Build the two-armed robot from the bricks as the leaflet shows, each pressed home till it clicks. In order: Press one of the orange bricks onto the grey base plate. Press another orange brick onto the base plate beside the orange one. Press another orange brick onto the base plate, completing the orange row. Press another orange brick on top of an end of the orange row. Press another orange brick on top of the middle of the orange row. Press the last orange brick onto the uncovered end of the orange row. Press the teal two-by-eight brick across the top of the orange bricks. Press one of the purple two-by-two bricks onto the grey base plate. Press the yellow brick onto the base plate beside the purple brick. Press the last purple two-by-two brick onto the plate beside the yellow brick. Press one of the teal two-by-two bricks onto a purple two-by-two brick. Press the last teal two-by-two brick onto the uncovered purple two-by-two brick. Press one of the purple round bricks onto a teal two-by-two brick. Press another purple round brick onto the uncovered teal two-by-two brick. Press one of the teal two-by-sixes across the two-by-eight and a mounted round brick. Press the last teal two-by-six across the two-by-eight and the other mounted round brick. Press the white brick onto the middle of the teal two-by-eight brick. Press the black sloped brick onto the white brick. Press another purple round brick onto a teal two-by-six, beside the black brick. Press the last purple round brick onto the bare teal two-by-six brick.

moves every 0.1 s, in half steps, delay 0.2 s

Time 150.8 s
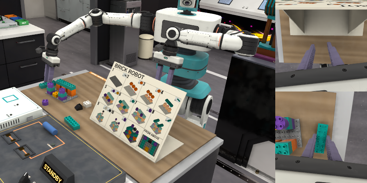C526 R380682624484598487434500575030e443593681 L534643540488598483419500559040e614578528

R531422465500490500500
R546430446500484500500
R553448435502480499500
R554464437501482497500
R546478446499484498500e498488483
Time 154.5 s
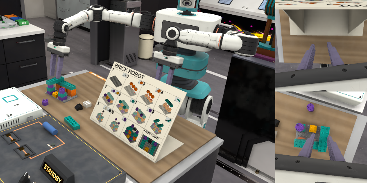C526 R398658600486598483422500562040e443586679 L534643540488598483419500559040e614578528

R544514408496508505540
R543516407494508506540
R544516408493508504540e503492430
R544514408493508504538
R544514408494508506500
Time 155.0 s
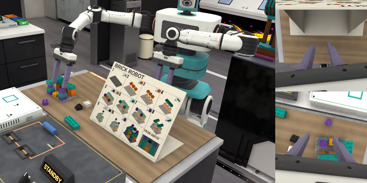C526 R410660575480596480427499568087e442585663 L534643540488598483419500559040e614578528

R544516408494508506500
R543514407494506506500
R544514408494506506500
R544512408494508506500
R543514411494508506500
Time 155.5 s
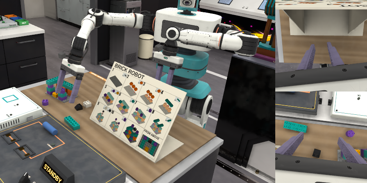C526 R422664550474594477432499573114e447585641 L534643540488598483419500559040e614578528

R540522415496508505500
R536530424496506505500
R524536451
R508538482
R499524498498500501500
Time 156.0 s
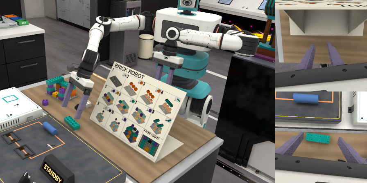C526 R434670527469592475437500578114e459590618 L534643540488598483419500559040e614578528

hold
hold
hold
R497514499
R500528500
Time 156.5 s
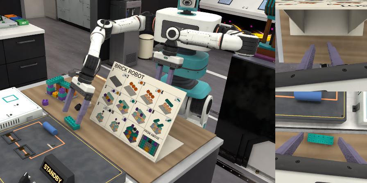C526 R434674526468591475438500578114e461593615 L534643540488598483419500559040e614578528

R500532500
R500528500500500500465
R500518500
R500508500
hold
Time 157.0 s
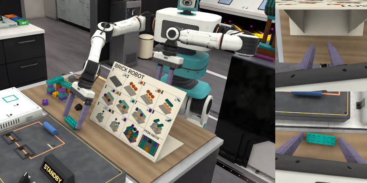C526 R434681526468591475438500578114e462597614 L534643540488598483419500559040e614578528

hold
hold
hold
hold
R498478501
R497452506500504500500
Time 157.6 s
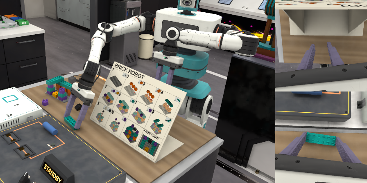C526 R434681526468591475438500578094e462597614 L534643540488598483419500559040e614578528

R489436531500518500500e478452523 Le500502500
R482434560500534500500
R471450586500550500500
R466470602502560499500
R466480609502564499500
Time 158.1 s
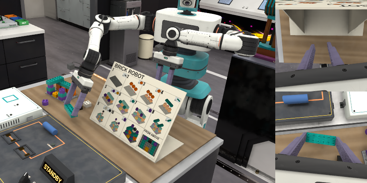C526 R431667535464591480453501588094e457588620 L534643540488598483419500559040e614578528

R466480609502564499500
R467480611502564499500
R469480612502564499500
R468480610502564499500
R472480608502562499500e485484544
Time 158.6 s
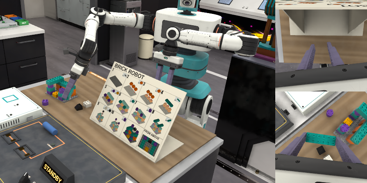C526 R421661565460591504512501599094e450582634 L534643540487598483419500559040e614578528

R474488596503556501500
R479500579503546501500
R487518548502528499500
R497530520500512500500
R498522505
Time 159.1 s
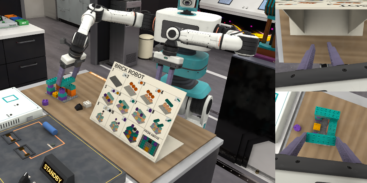C526 R414659590467591524559500581094e445580646 L534643540487598483419500559040e614578528

R500508500
hold
hold
R500506500
R500510500
R500512500502500499500
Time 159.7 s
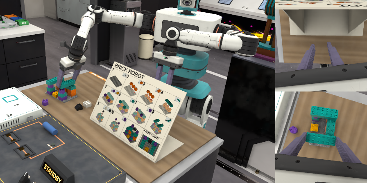C526 R414663592467591524561500579094e445582647 L534643540488598483419500559040e614578528

R500510500
hold
hold
R498512501499500498500
R498518501
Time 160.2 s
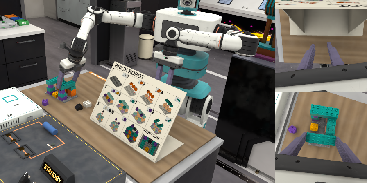C526 R414665592468591525561500579094e445583646 L534643540487598483419500559040e614578528

R496526502499500498500
R496532502498500496500
R496528502
R496528502
hold
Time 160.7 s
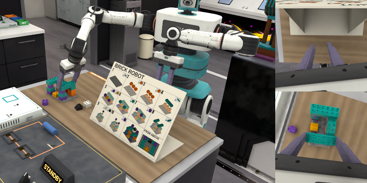C526 R414666592468591525561500579095e445583646 L535643540487598483419500559040e614578528

hold
R498514501499500498500
R500504500500500500510
R500502500
R500500500
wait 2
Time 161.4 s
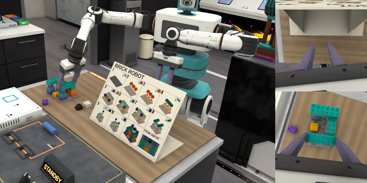C526 R414666592468591525561500579096e445583647 L534643540488598483419500559040e614578528

hold
R500498500
R500480500
R507462496499502498500
R534470479492508489500
R565494460482514480460
R581524452480518476460
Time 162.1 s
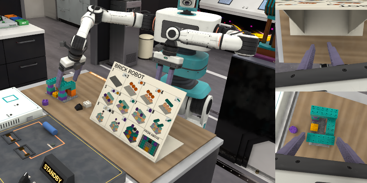C526 R415661591469592525561500579104e445581647 L534643540488598483419500559040e614578528

R585546447478520476460
R584552446476520477500e500518496
R579550448475518479460
R560542463483512484500
R534534479488508491500
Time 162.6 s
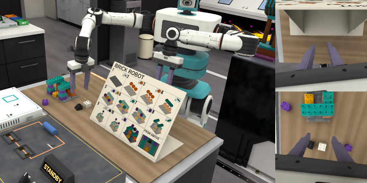C526 R436668578492599509574500568064e445585645 L534643540488598483419500559040e614578528

R515520490
hold
hold
hold
hold
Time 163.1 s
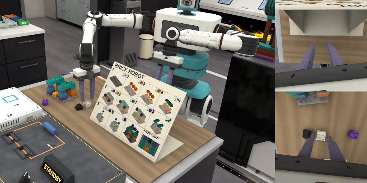C526 R445675573500600500578500562042e445588645 L534643540488598483419500559040e614578528

hold
R500514500
R500528500
R500532500
R500528500500500500473
R500518500
R498508501
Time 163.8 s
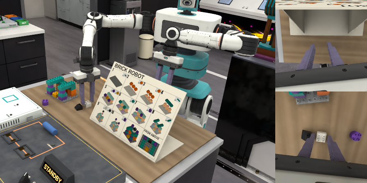C526 R445680573500600500578500562042e445591644 L534643540488598483419500559040e614578528

hold
R500502500
hold
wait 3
R500482500
R500458500
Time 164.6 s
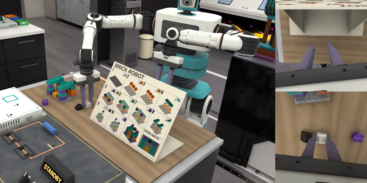C526 R445682573500600500578500562030e445592644 L534643540488598483419500559040e614578528

R496430505
R488412511500498500500
R471414527502494499500
R457428542502490499500
R441450555500488500500
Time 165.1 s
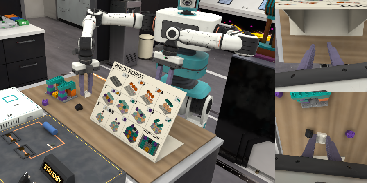C526 R443666574499600499577501563030e444586648 L534643540488598483419500559040e614578528

R432470564500486500500
R429480566502486499500
R427484567502486499500e499496548
R428490568500486500500
R430498565501486502500
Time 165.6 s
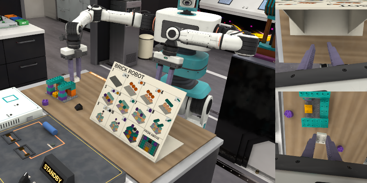C526 R425655591501600500569500573030e442584663 L534643540487598483419500559040e614578528

R445518550501488502500
R465540532501492502500
R482546517
R494538506
R500520500
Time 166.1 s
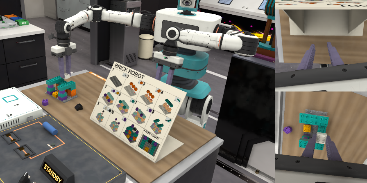C526 R411660605500600500561500579030e442585672 L534643540488598483419500559040e614578528

hold
hold
R500500500
hold
R500506500
R502510499
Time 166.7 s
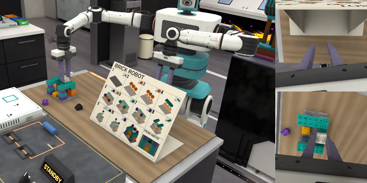C526 R410664605500600500561500579030e442587672 L534643540488598483419500559040e614578528

R502510499
R500510500
hold
hold
hold
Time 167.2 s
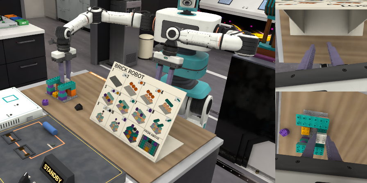C526 R411666605500600500561500579030e442588672 L534643540488598483419500559040e614578528

hold
R500510500
R500518500
R500526500
R500528500
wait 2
R500516500
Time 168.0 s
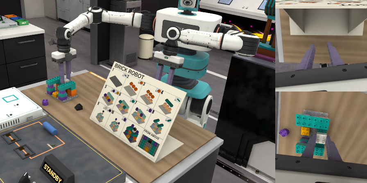C526 R411667605499600500561500579030e442588672 L535643540487598483419500559040e614578528

R500504500500500500510
R500502500
hold
R500500500
R500496500
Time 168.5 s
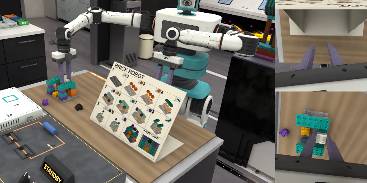C526 R411667605499600500561500579041e442588672 L534643540488598483419500559040e614578528

R500478500
R502462495500496500500
R514454476500480500500
R528458455500462500510e500478470
R536480440500448500500
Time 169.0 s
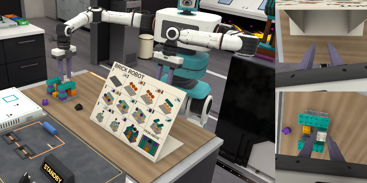C526 R411661604499600500558501581040e442587672 L534643540488598483419500559040e614578528

R540502435502442499500
R542512434502442499500
R541512433500442500500
R541512433499442498500
R541512433499442498500
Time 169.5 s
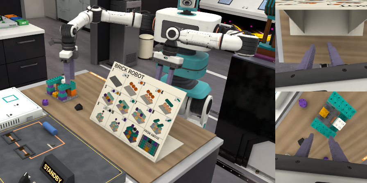C526 R422658587500600500511500599050e443584660 L534643540488598483419500559040e614578528

R541514433498442501500
R540522435498442501500
R534544445500450500500
R525564457500464500500
R514560476500480500500
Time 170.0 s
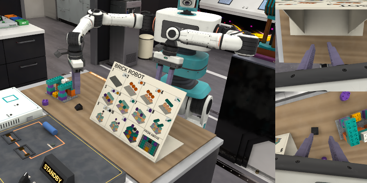C526 R433663568500600500456500590050e446586643 L534643540488598483419500559040e614578528

R505544493
R500524500
hold
hold
hold
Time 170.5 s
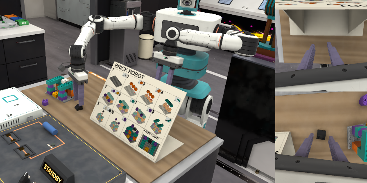C526 R436675564500600501445499583050e448592636 L534643540488598483419500559040e614578528

R498512501
R498526501
R500532500e503510496
R499526498498500501464e502502495
R499516498e501502497
R500506500
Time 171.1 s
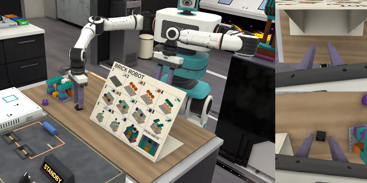C526 R436680564500600501445500584050e448594635 L534643540488598483419500559040e614578528

hold
hold
hold
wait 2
R500482500
R500460500
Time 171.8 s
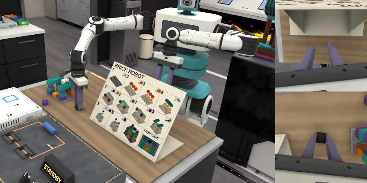C526 R436682564500600500445500584030e448594635 L534643540488598483419500559040e614578528

R497434504
R493416513502498499500
R482416530502492499500
R471428547502488499500
R461448567499486498500
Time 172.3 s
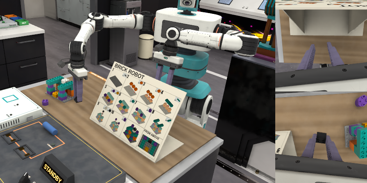C526 R435669565499600500445500583030e447588638 L534643540488598483419500559040e614578528

R455468577499482498500
R451482581502480499500
R451486581503480501500
R452488583500482500500
R451490581500482500500
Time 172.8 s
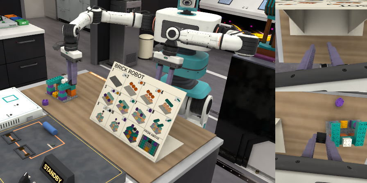C526 R424656584500600500432500574030e443584656 L534643540487598483419500559040e614578528

R458500570502484499500
R468510554503488501500
R480522531501492502500
R493530513
R497522504
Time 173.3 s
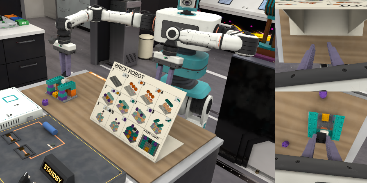C526 R412655603500600500422500562030e442586672 L534643540487598483419500559040e614578528

hold
hold
hold
R502504499
R502510499
R500512500
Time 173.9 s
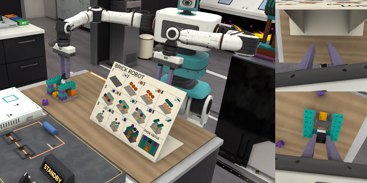C526 R411659605500600500421500561030e442587673 L534643540488598483419500559040e614578528

R500510500
hold
hold
R499500498
R499496498
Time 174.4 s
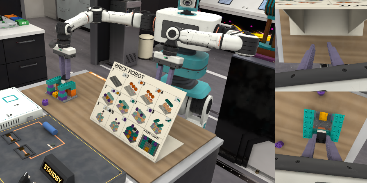C526 R411660605499600500421500561030e442587673 L534643540487598483419500559040e614578528

R499498498
R500502500
R500504500
hold
hold
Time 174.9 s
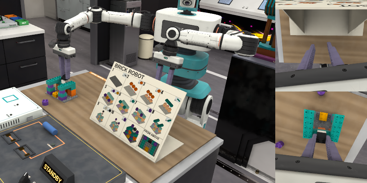C526 R411660605500600500421500561030e442587673 L534643540488598483419500559040e614578528

R500510500e501496502
R500518500e500500500
R500524500e500502496
R500528500
R500528500
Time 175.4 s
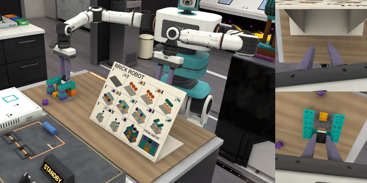C526 R411661605499600500421500561031e442587673 L535643540487598483419500559040e614578528

hold
hold
R500514500
R500504500500500500510
R500502500
hold
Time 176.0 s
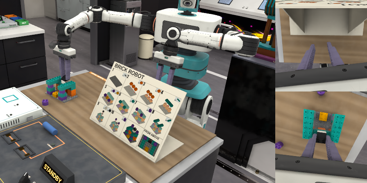C526 R411662605499600500421499561030e442587673 L535643540487598483419500559040e614579528

R500500500
hold
hold
R500496500
R500478500
